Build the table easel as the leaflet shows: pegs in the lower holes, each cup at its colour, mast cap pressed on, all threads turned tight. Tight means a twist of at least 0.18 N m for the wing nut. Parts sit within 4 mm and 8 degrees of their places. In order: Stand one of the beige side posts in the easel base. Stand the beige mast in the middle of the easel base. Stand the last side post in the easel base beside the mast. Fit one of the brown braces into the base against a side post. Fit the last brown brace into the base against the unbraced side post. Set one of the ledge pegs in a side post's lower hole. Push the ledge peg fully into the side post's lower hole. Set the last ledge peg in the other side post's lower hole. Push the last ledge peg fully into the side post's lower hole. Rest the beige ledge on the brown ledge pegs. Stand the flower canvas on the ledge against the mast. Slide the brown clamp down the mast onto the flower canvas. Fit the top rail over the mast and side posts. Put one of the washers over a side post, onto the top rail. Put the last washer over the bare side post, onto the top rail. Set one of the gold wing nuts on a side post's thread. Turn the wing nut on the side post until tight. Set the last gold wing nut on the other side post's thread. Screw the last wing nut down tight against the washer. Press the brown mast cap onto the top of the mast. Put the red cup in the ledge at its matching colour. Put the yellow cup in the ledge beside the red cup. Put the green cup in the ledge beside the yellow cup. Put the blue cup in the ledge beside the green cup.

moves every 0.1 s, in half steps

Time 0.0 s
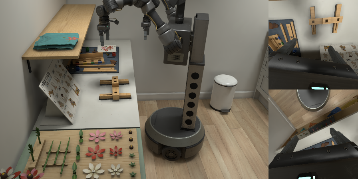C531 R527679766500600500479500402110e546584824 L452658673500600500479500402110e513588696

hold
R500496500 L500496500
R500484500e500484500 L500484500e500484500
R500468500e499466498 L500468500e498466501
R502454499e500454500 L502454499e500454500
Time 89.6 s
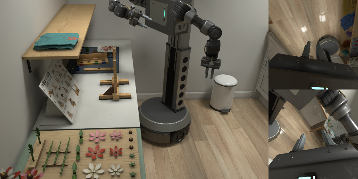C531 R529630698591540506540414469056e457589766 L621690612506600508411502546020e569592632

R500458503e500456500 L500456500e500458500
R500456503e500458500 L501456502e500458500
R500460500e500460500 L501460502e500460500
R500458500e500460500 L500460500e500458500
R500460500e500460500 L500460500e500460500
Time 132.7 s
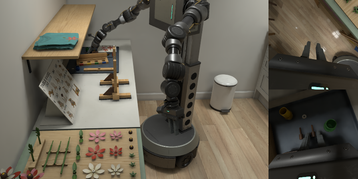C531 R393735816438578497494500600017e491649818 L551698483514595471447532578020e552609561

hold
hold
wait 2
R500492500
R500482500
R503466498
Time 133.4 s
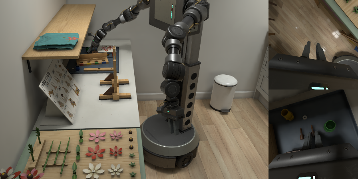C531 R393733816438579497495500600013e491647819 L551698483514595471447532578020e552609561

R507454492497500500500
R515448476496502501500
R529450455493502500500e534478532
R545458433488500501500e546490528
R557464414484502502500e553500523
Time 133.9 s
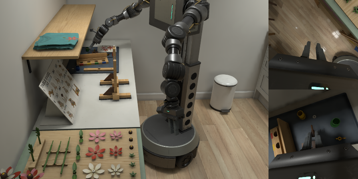C531 R401720805438578493496506600013e498641827 L551698483514595471447532578020e552609561

R565470400484502502500e555508516
R569474395484502502500e553516507
R569478395481502502500e550522500
R569484392481500502500e546528495
R571488391480498500500e543534487
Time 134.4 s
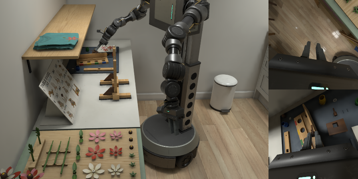C531 R419714777436575482497521598013e512646829 L551698483514595471447532578020e552609561

R568492391480498500500
R571496388479498499500
R569500390480498497500
R569502390480498497500
R571502391479496499500
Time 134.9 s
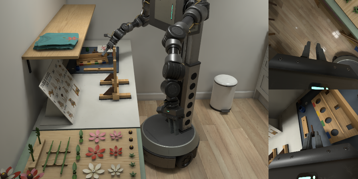C531 R437714748438571468496539592013e523658821 L551698483514595471447532578020e552609561

R571500391479496499500
R569500390479496499500
R571500388479496496500e566560428
R571500388479496496500e572558420
R571500388479498499500e576550415
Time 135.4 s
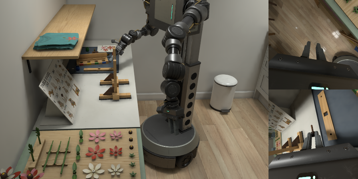C531 R456714719440565453495555583013e539673804 L551698483514595471447532578020e552609561

R571500391479498499500e576540412
R572500390479498499500
R569498390479496499500
R571500388480496497500
R571500391480496497500
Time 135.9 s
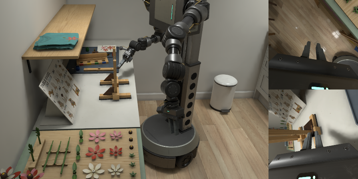C531 R474714689443556440494570571013e559681780 L551698483514595471447532578020e552609561

R561500406482498499500
R550500424486498498500
R527498452490498497500
R501500479
R488500494
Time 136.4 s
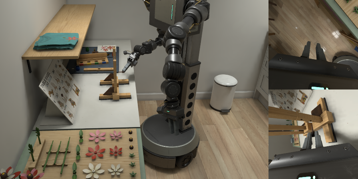C531 R482713675444551434494576564013e566681767 L551698483514595471447532578020e552609561

R484500499
hold
R496500501
hold
hold
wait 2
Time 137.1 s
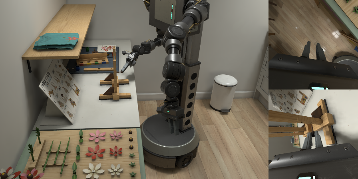C531 R480713675444551434494576564013e564682767 L551698483514595471447532578020e552609561

R501500502
hold
hold
hold
R497500500498502501500
R493500500496502501500
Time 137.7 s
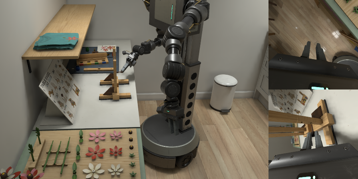C531 R480714675444550434494577564013e565682767 L551698483514595471447532578020e552609561

R492500499
R492500499
R493500500
R493500500
R494500499
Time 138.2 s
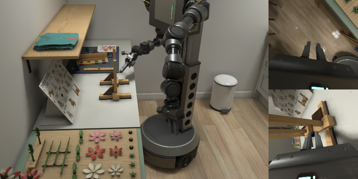C531 R478714675444549434494578563013e563683768 L551698483514595471447532578020e552609561

R494500499
R496500501
R493500500
R492500499500502500500
R492502499
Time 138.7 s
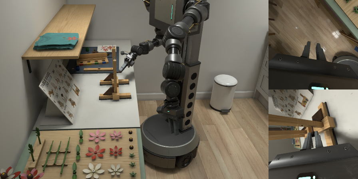C531 R476713675443549434494578563013e561683767 L551698483514595471447532578020e552609561

R494500499
R500500500
hold
hold
hold
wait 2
